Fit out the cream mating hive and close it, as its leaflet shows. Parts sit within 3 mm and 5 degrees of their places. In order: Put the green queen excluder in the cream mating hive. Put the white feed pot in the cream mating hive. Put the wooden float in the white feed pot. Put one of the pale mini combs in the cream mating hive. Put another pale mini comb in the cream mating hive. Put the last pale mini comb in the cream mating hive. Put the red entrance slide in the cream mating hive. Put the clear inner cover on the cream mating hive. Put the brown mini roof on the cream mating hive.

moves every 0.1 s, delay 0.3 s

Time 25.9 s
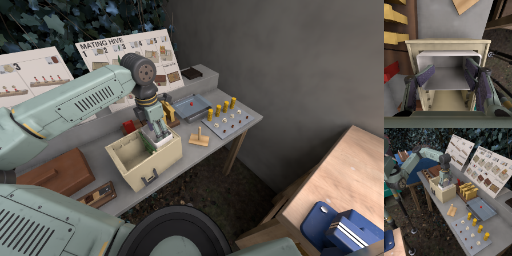C547 R466604338501600498567498426075e410554268

R500503500
hold
hold
R500500500500500500490
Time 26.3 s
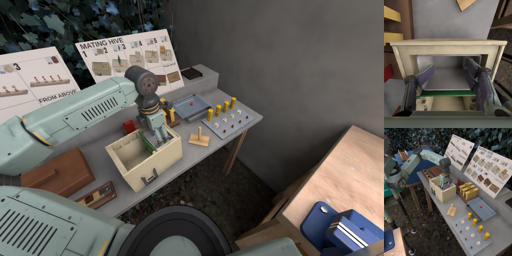C547 R466609338501600498567498426075e410556268

R500500500500500500490
R500500500500500500490
hold
R500500500500500500497
hold
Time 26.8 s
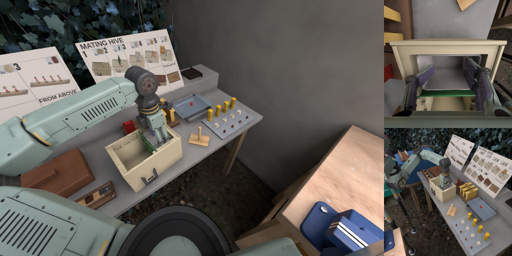C547 R466609338501600499567498426072e410556268

R500499500
R500493500
R500484500
R501469500
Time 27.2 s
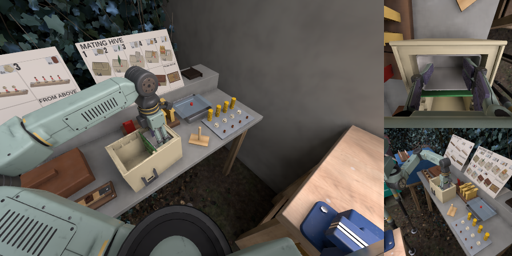C547 R466609338501600499567498426066e410556268

R505458502500503500500
R522463510500515500500
R541478519500527500462
R554492525500534500500
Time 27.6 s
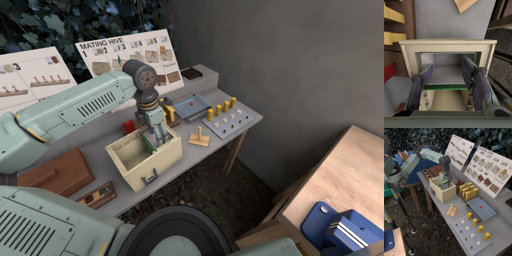C547 R466600338501600499567498426066e411551268

R556500525500536500500
R555505524501536500500
R553510523501535500500
R549518522502532500500
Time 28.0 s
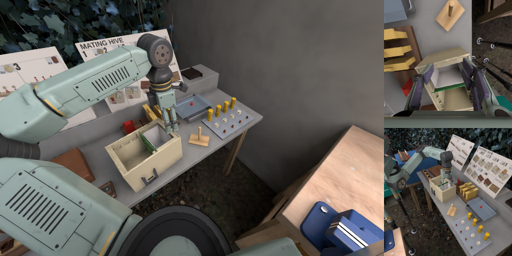C547 R483591346501600498534498406056e420549288

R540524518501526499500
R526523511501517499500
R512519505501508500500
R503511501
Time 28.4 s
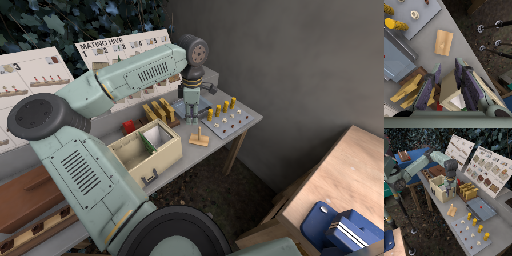C547 R504597355500600499487499401028e432553307

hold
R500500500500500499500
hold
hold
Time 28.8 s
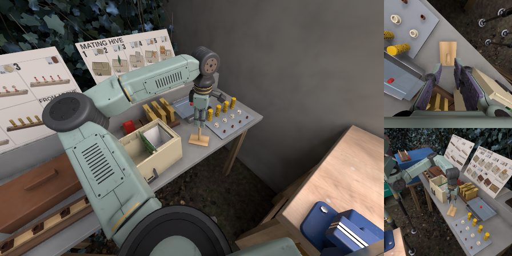C547 R510603357499600500476500403028e434555309

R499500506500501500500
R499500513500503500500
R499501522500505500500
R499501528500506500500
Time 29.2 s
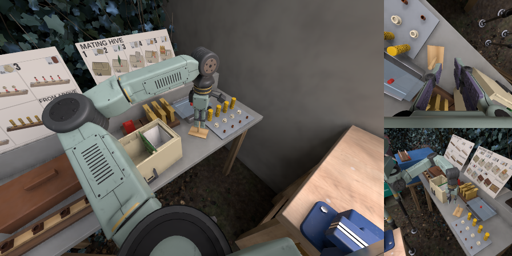C547 R509603357500600500475500403028e434556309

R500500525500505500500
R500500518501504500500
hold
R499500503
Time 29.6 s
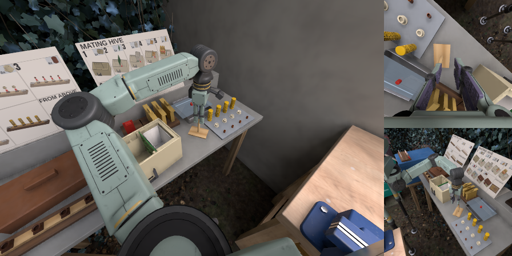C547 R509603367500600499469499405028e438557314

hold
hold
hold
R500505500
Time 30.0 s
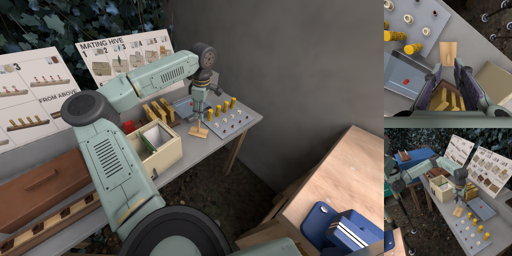C547 R509603370500600500466500406028e439557314

R500511500
R500519500
R500524500
R500522500
R500515500
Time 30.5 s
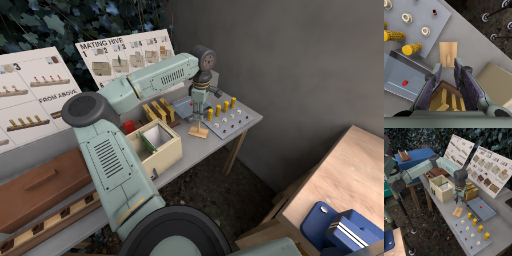C547 R509607370500600500466500406028e439559314

R500508500
hold
hold
R500499500500500500480
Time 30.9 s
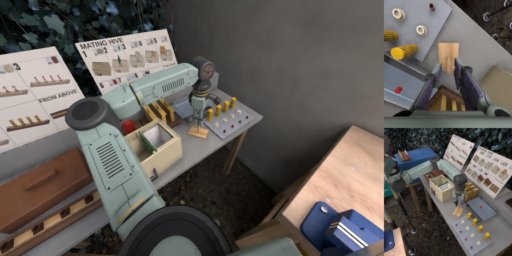C547 R509614370500600500466500406028e438562315

hold
hold
hold
hold
hold
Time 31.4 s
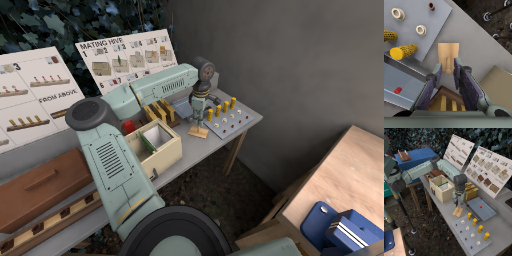C547 R509614370500600500466500406019e438562315

hold
hold
R500492500
R500482500
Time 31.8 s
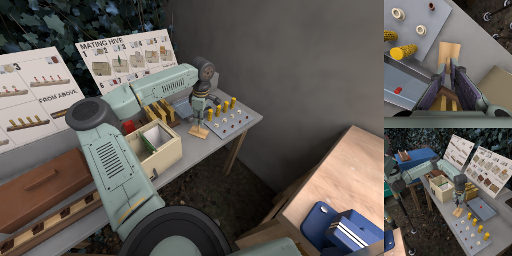C547 R509614370500600500466500406010e438562315

R499465500
R499451499
R494441496500502500500
R488440491499504500500
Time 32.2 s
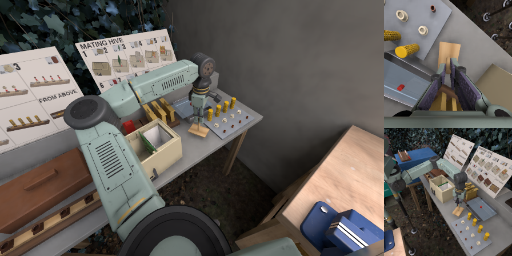C547 R509607370500600500466500406010e438559314

R476448482499507500500
R466457474500511500500
R456470467500514501500e470484460
R452483464499516501500e467491455
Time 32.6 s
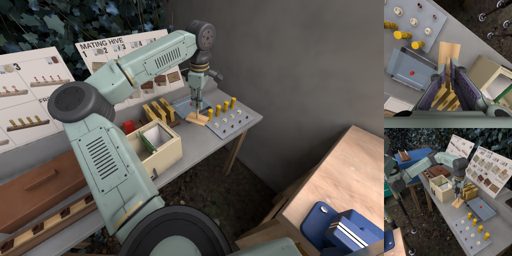C547 R505586367501600500463500407010e439550312

R450493462499516500500e466493448
R449499462499516500500e467500446
R450501462499516500500e471501445
R458504467499514500500e478502451
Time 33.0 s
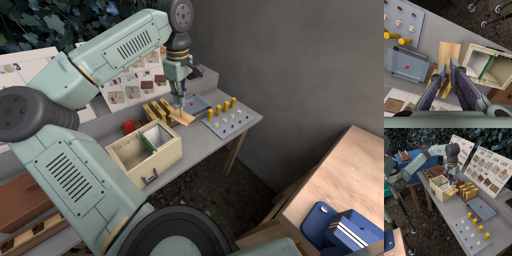C547 R487574354500600501445501417010e428544297

R472508478499509500500e486503466
R484511488499505501500
R494508496
hold
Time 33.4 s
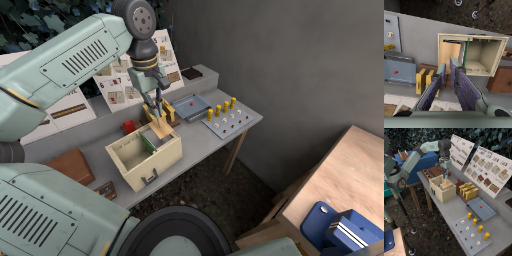C547 R468576339501600501428501431010e415545272

R500501500
hold
hold
hold
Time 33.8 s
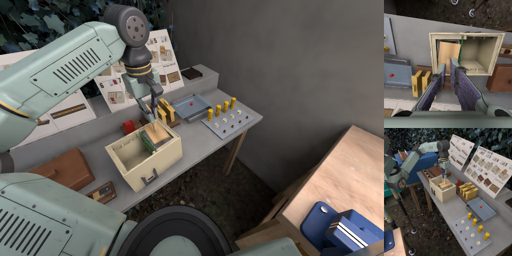C547 R466578338500600500427500432010e414546270

R500500500500497500500
R500500500500493499500
R499502500500492499500
R499506500500492500500
R500516500500494500500
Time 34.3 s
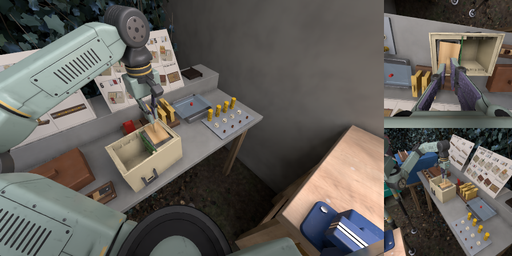C547 R466578338500600500429500430010e414546270

R500526500
R500535500
R500540500
R500541500
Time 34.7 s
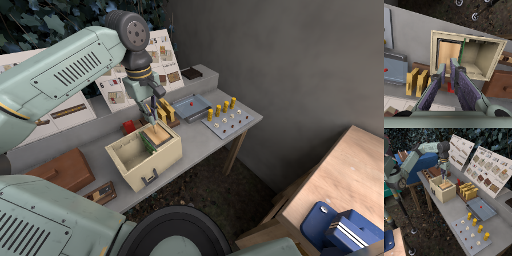C547 R466581338500600500436500423010e413546269

R500541500
R500534500
R500527499
R500516500
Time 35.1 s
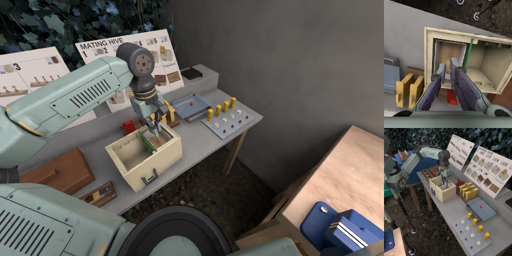C547 R466597338501600500436500423010e410554269

R500509500
R500503500
hold
hold
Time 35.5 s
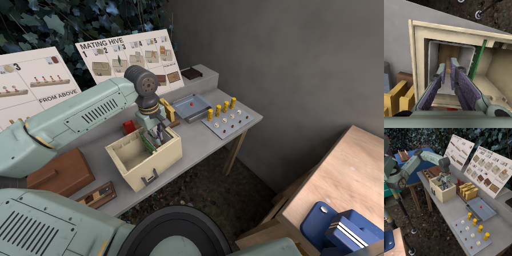C547 R466609338501600500436500423010e409560268

R500500500500500500511
hold
hold
hold
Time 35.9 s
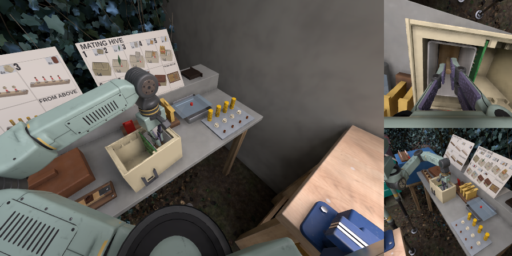C547 R466609338501600500436500423010e409560268

hold
hold
R500495500
R500486500
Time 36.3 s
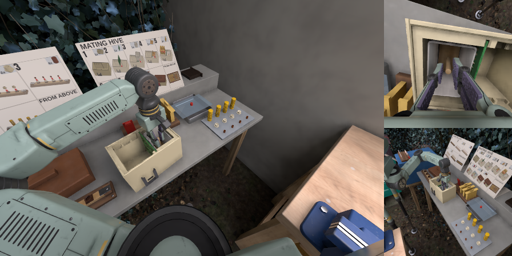C547 R466609338501600500436500423021e409560268

R499472503
R497457507500501500500
R492457521500504500500
R483473542500508501500
R476490559500510501500
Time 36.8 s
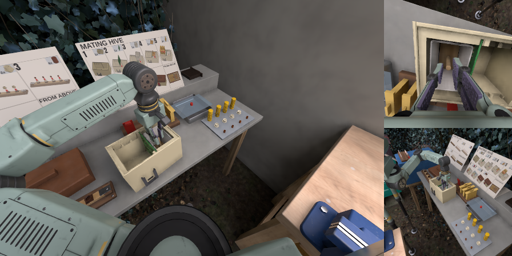C547 R466604338501600500436500423021e410558269

R474500564500511500500e517494537
R475504563500511500500e521489537
R475505561501511501500e522494537
R479508550502509501500
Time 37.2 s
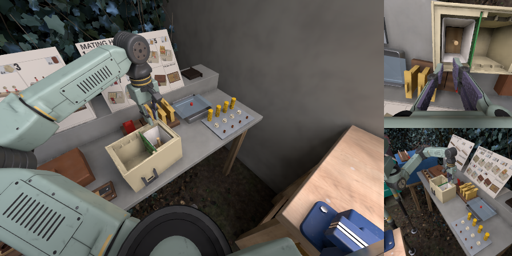C547 R460591353500600500429500429021e414553279

R486510534502506501500
R492509518
R497505507501501501500
hold
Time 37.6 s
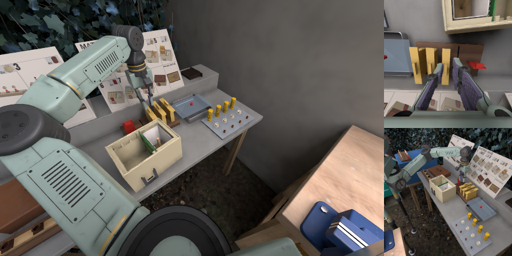C547 R450593377501600499420500441021e423551294

hold
hold
hold
R500505500
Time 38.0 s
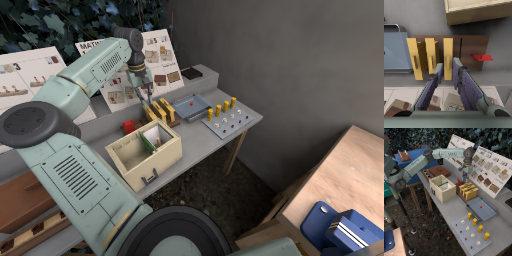C547 R448595382500600500418500443021e424553297

R500511500
R500519500
R500523500
R500522500
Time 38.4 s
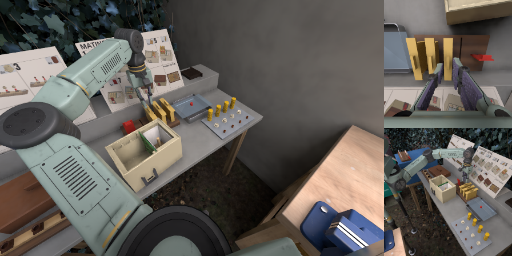C547 R448596382500600500418500443021e424553297

R499515500
R500508500
hold
hold
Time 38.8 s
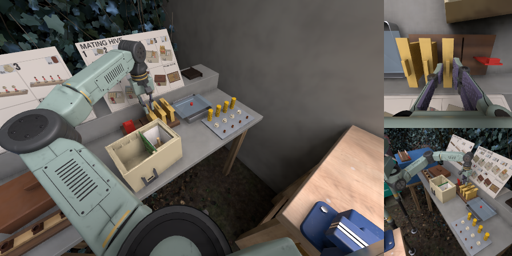C547 R448605382500600500418500443021e422557296

R500500500500500500486
hold
hold
hold
hold
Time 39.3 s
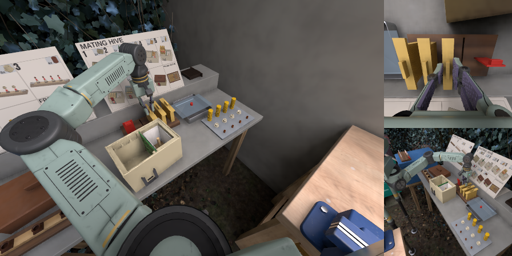C547 R448606382500600500418500443020e422558296

hold
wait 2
R500492500
R500482500
R500468500
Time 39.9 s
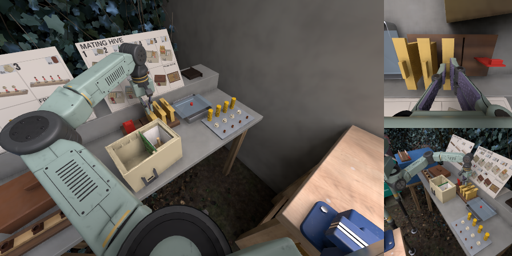C547 R448606382500600500418500443007e422558296

R500457499
R500446495
R499439488
R497444473500498500500
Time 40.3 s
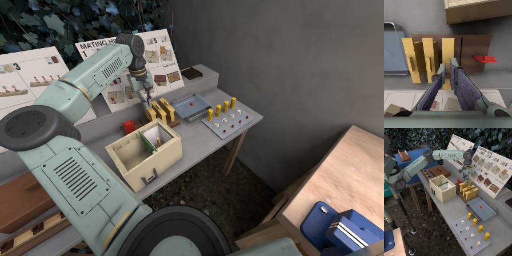C547 R448594382500600500418500443007e424552297

R496456458500497500500
R494471443500496500500
R494486435499496500500
R493496432499496500500
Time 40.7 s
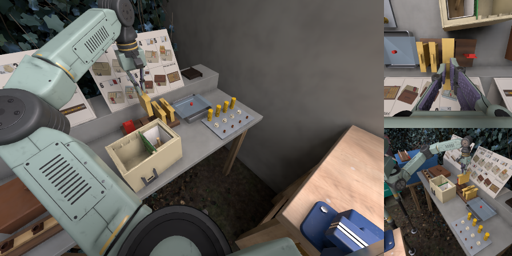C547 R447572372500600501419501441007e424541289

R493500432499496500500
R494501432499496499500e485503439
R494501433498496499500
R494502437498496499500e494506442
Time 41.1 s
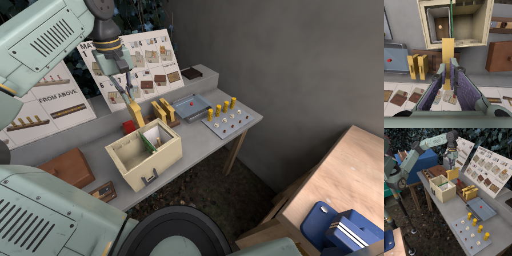C547 R445568348499600501422500437007e417540272

R495504443499497499500e502498440
R497508463499498499500e505496456
R499511480
R499509493
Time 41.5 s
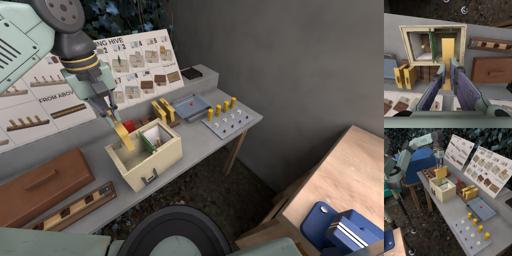C547 R442569319500600501426500433007e412541240

R499504499
hold
hold
R500500500
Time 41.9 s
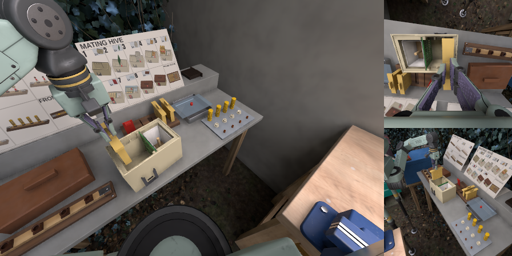C547 R441571314500600500427500432007e413542233

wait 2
R501506500
R501515500500500501500
R500527500
R500537500501500501500
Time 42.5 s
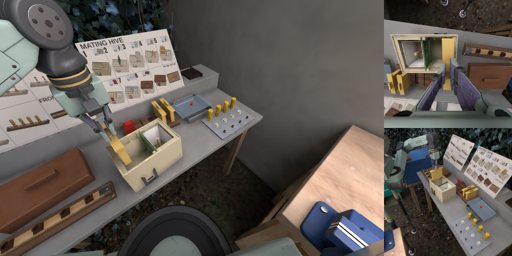C547 R442572314500600500427500432007e413542234

R500541500501500501500e495516492
R500539499501500502500e496515492
R500528499e497511495
R500517500501500500500
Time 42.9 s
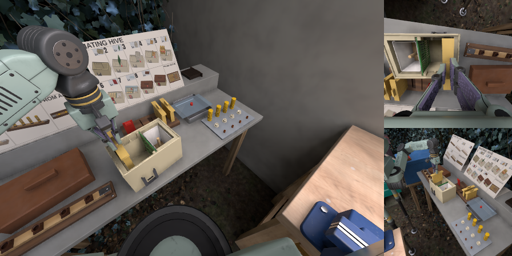C547 R442586314499600501427500432007e411548232

R500507500
R500502500
hold
hold
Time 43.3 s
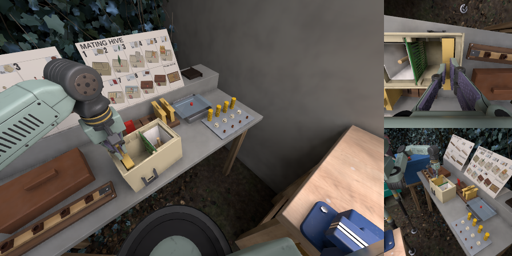C547 R442595314498600502427499432007e409552231

hold
R500501500
R500504501
R501505501501499501500
R501504500
R501503499500500500500
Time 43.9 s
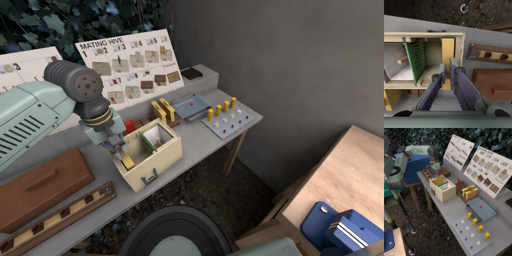C547 R442595314498600502427500432007e409552231

R500504499
R500505500499500499500
R500506500
R500506500499500499500
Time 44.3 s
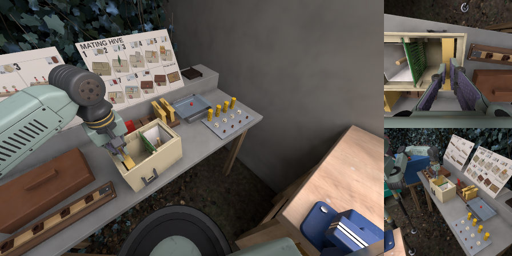C547 R442597314497600502427500432007e409553230

R499506500
R499506501499500499500
R500506501
R500506500
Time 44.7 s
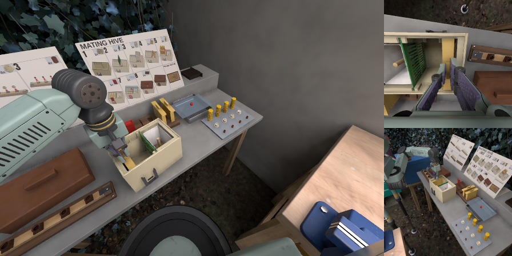C547 R442600314499600501427500432007e409554231

hold
R500501500
hold
hold
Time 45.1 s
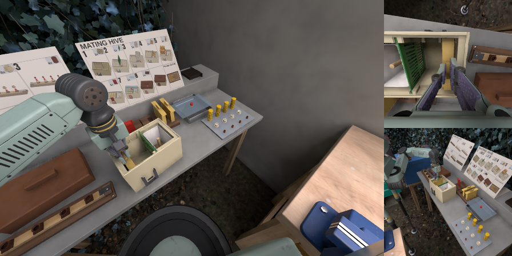C547 R442602314499600500427500432007e408556231

hold
hold
hold
R500500501
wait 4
R501500501499500500506
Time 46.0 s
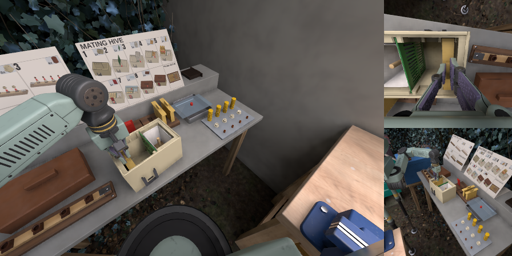C547 R442602314499600500427499432007e408556231

hold
hold
hold
R500498500
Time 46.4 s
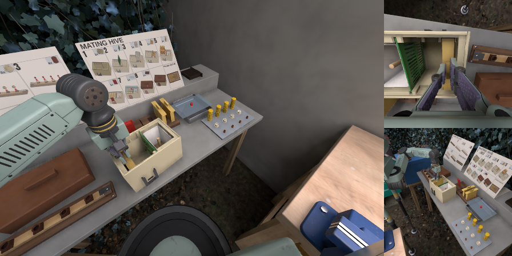C547 R442602314499600500427499432008e408555232

R500492500
R500484502
R503476515500501500500
R506474531500502500508
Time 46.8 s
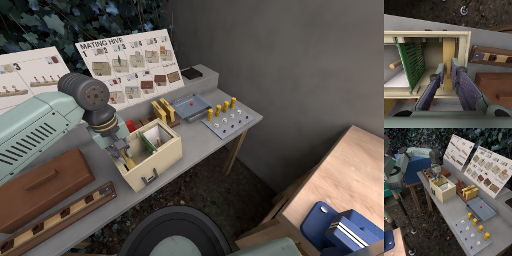C547 R442601314499600499427499432014e408555232

R510482547500503499500
R512493557500503500500
R513499563501503500500
R513500563501503500500e512493560
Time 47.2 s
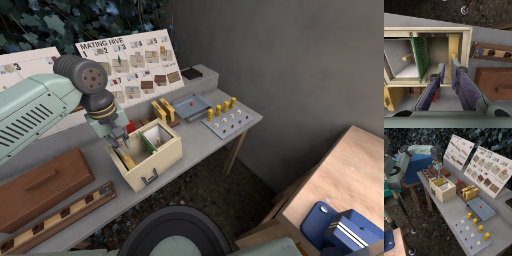C547 R444592323499600499426499433016e409549245

R513501564501504500500
R513501563501504500500
R513501564501504500500
R513502564501503501500
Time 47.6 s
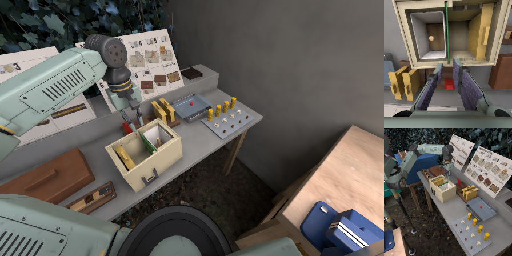C547 R449591348500600499423499436022e414546271

R512505561502503501500
R511507554502503500500
R508509539
R504509523501501501500
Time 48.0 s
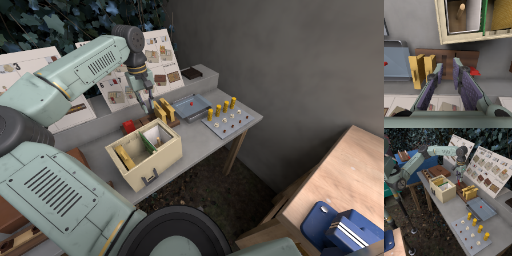C547 R454591371500600498420499440022e422547290

R501506510
hold
R500501501
hold
